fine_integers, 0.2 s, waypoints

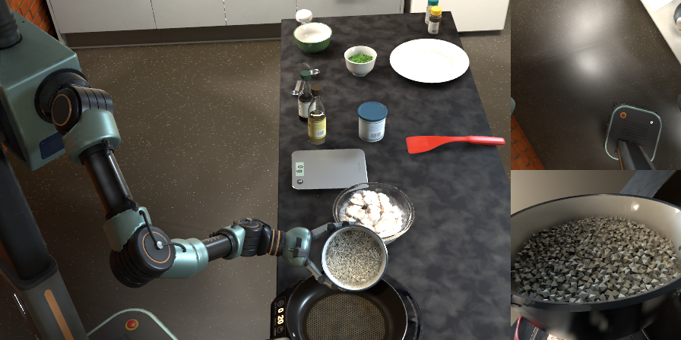R 404 -655 180, 65 -72 -25, -63 -32 -71, 123, tips 0 -73 146, 12 71 146, -12 65 147. L 335 332 564, 40 15 -91, 19 -98 -7, 126, tips 0 75 145, 12 -74 147, -12 -74 147. Camera -357 -1308 1396, 46 57 -68, 73 -68 -8
40412,-65525,17983,16749,-18259,19168,12343,0,-7267,14581,1152,7111,14584,-1151,6461,14671,33495,33186,56364,-29494,-2604,-6348,12610,0,7515,14544,1151,-7410,14653,-1151,-7410,14652

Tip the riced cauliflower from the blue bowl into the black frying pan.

40123,-66192,17724,15127,-20737,20549,10913,0,-4313,15191,1151,4181,15009,-1152,3941,14889,33417,33285,56358,-29503,-2610,-6366,12610,0,7516,14543,1151,-7410,14652,-1152,-7410,14652
